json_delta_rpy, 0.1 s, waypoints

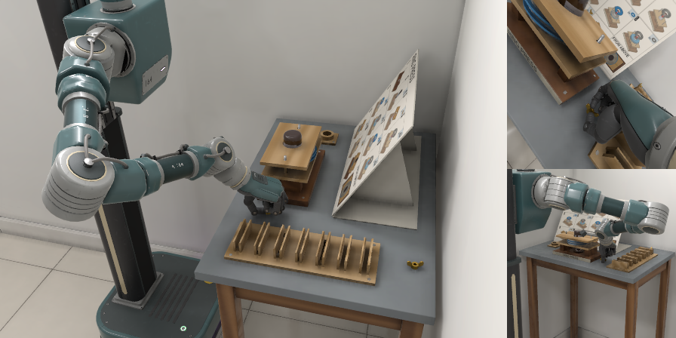R 434 -115 782, 5 3 -100, 90 44 6, 2, tips 18 33 106, 19 57 108, 6 43 71, -10 40 62, -21 40 56. Base. Camera 730 -985 1540, -29 77 -56, 95 32 -5

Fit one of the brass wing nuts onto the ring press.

{"arm": {"position": {"x": 0.8, "y": 3.5, "z": 25.3}, "grip": 0.00, "thumb": {"thumb_x": 0.1, "thumb_y": 7.5, "thumb_z": -3.3}, "index": {"index_x": 0.9, "index_y": -8.2, "index_z": -4.3}, "middle": {"middle_x": 0.0, "middle_y": 0.0, "middle_z": -3.0}, "ring": {"ring_x": -0.6, "ring_y": 0.0, "ring_z": -1.2}, "little": {"little_x": 0.2, "little_y": 0.1, "little_z": -1.2}}, "base": {"forward": -0.7, "left": 0.4, "turn_left": 0.0}}
